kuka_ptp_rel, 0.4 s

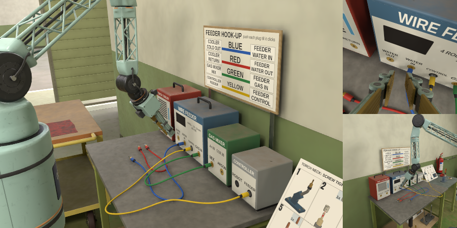R joints -35 56 128 21 -39 1, 695 371 135, 56 12 -82, 23 -97 1, 28. Torso joints 350. Camera 117 -1075 726, 37 88 -31, 92 -40 -5

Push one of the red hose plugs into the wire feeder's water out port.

PTP_REL {A1 3.11, A2 0.35, A3 1.52, A4 -21.27, A5 -2.24, A6 -2.31}
